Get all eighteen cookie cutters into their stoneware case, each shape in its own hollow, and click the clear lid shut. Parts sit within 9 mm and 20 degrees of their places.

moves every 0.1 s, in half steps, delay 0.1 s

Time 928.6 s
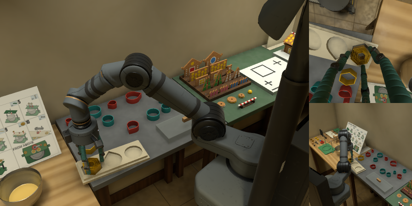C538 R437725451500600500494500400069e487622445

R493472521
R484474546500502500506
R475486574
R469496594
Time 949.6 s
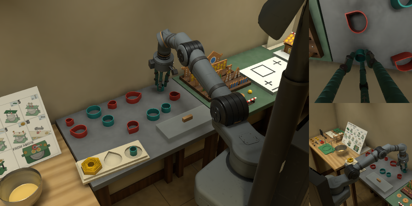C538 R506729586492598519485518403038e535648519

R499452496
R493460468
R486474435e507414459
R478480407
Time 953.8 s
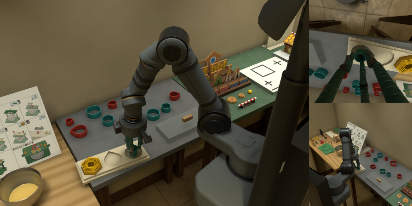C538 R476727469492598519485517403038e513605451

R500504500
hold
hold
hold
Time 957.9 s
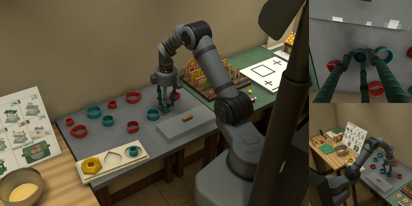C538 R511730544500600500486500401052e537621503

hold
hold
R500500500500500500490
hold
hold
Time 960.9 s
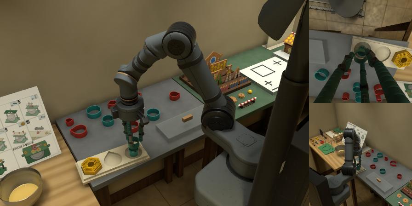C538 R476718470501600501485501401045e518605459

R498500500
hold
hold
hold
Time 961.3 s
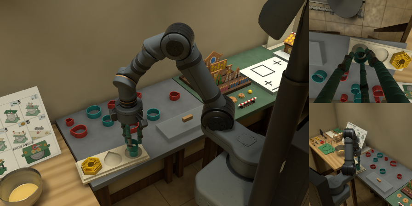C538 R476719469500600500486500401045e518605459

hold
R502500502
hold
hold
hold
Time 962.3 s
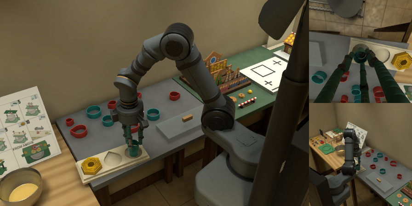C538 R476721470500600500486500401045e517606459

R500524500
R500522500
R500520500
R500514500
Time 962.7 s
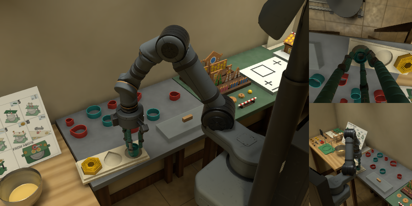C538 R476726470500600500485500401045e514608460

R500508500500500500509
hold
R500500500
hold
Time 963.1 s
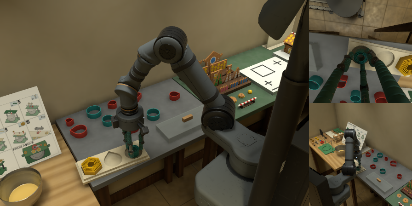C538 R476728470500600500486500401054e513608461

hold
R500492500
R500482500
R500474500
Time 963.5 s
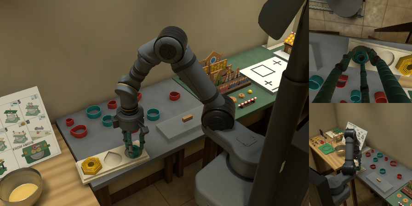C538 R476727470500600500486500401054e513608460

R497472503
R485472521
R472478545500500500503
R455486572
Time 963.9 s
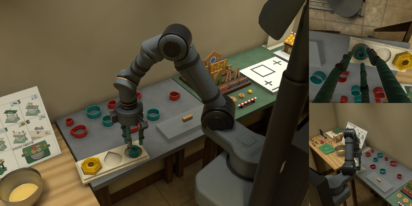C538 R475721471500600500486500401054e516606460

R443492590500500500504
R437498599
R437502601502500502500
R435504600
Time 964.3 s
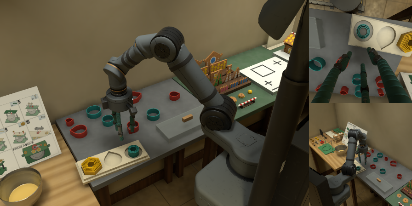C538 R464719489501600500486500401059e509613470

R435506600502500502503
R438512595
R441516589503500503500
R454518568
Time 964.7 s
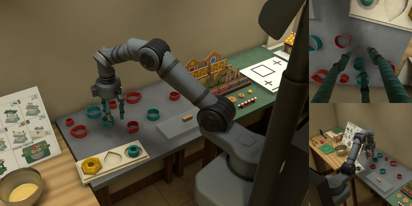C538 R451720510501600499485499401062e499630481

R470520544
R483512523
R492504510
hold
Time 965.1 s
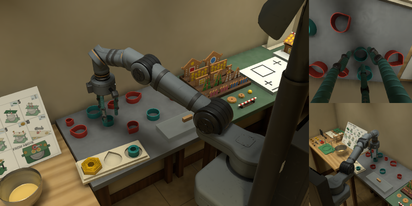C538 R445724521500600500485500401062e492646486

hold
hold
hold
R500508500500500502500
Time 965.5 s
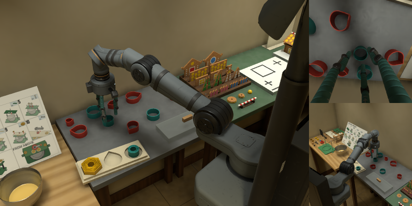C538 R444724521499600501485501401062e492646486

R498518502
R499524504
R498526502
R500522500502500500500
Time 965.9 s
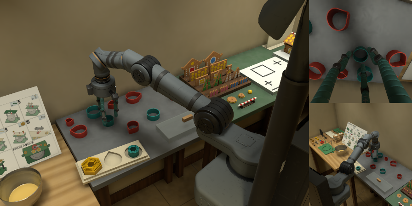C538 R444728522499600501485500401062e492647487

R500516500502500500488
R500508500
hold
hold
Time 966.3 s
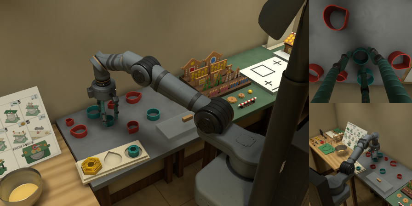C538 R444731522499600501485501401062e492647487

hold
hold
hold
hold
R500498500
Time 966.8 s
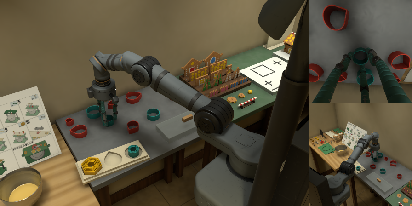C538 R444731522498600501485501401052e492647487

R500488500
R500474500
R500460500
R501452494
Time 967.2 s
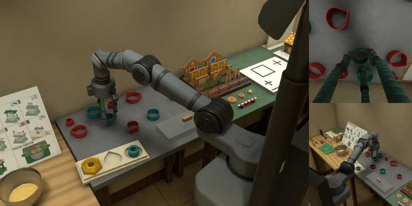C538 R444726522498600501485501401052e493645486

R516458473
R534466448
R549474425e551402464
R557482410
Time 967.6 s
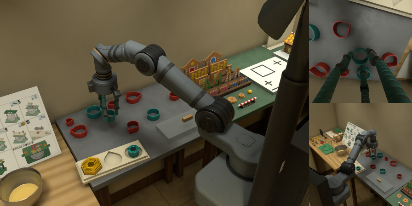C538 R450718512498600502485502401052e500628481

R564490404
R563494401
R563496399
R565500402
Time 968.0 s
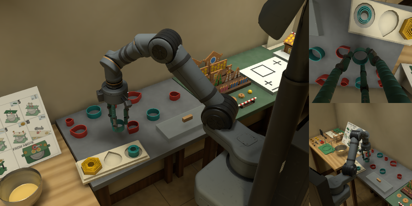C538 R463716491497600502486502401052e512612469

R562504405
R558508413
R544514432
R530516456
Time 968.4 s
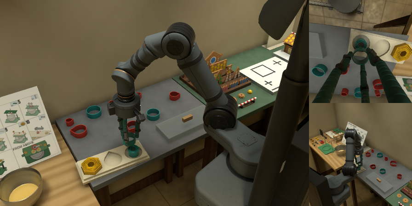C538 R473717474497600502486502401052e518606462

R515512477
hold
hold
hold
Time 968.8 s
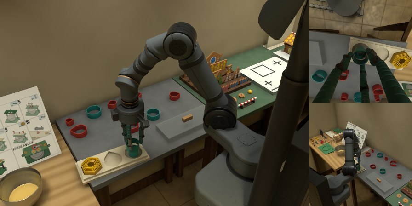C538 R476719470498600501486501401052e520605459

R502506500
R504510501
R502514500
R500516502
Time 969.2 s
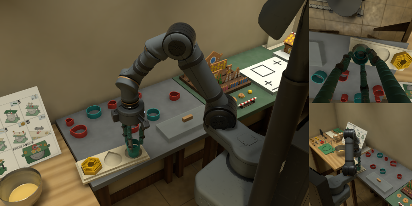C538 R476721470498600501486501401052e519606460

R500522500
R500524500
R500522500
R500520500
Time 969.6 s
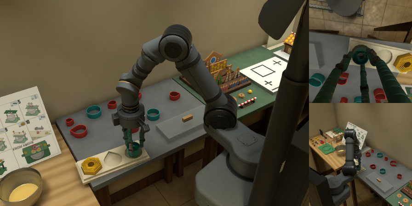C538 R476726470498600501486501401052e516608461

R500514500
R500508500502500500509
hold
hold
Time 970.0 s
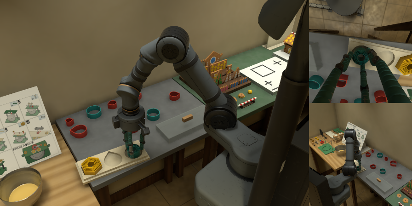C538 R476728470498600502486501401055e514608461

R500500500
hold
R500492500
R500482500
R500474500
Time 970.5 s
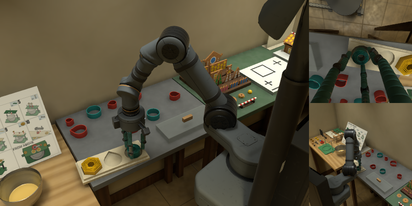C538 R476727470498600502486502401062e516608460

R503470505
R508472526498500500500
R516478555498500500503
R526486588
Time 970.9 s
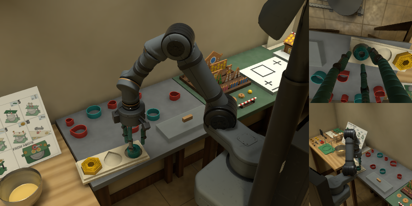C538 R478721474498600501486501401061e521605463

R533492608498500500504
R537498619
R537502619500500498500
R537506619
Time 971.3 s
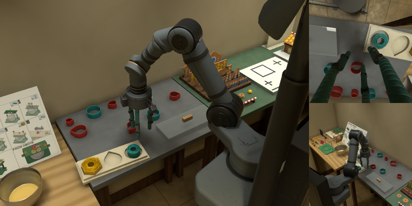C538 R484719494498600500486500401066e525607473

R536508616500500498503
R536510615
R535514608
R527520582
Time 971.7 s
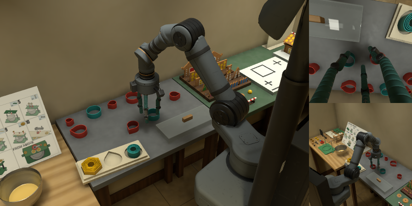C538 R492721519500600499486499401069e528613487

R517520553
R505512524
hold
R500500500
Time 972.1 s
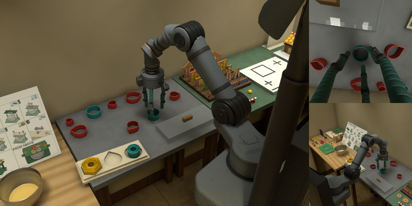C538 R496724532500600499486499401069e529618495

hold
R500502500
R498508500
R496516499
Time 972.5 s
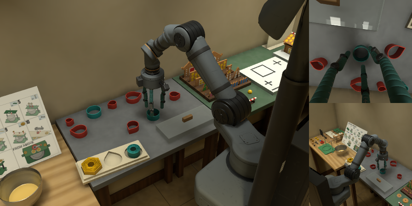C538 R496725532500600500486500401069e529618495

R496522499
R498524500
R500520500
R500514500500500500489
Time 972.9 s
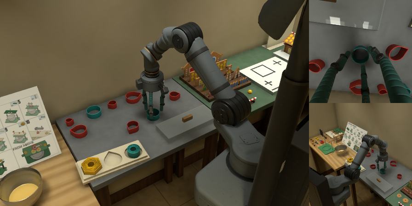C538 R496729532500600500486500401069e528621497

R500508502
hold
hold
R500498500
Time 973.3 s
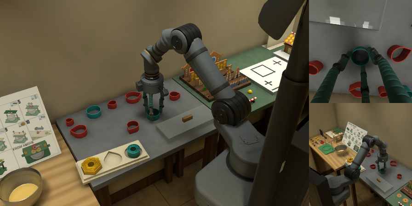C538 R496731532500600500486500401061e527621497

R500486500
R500474500
R500460500
R499454494
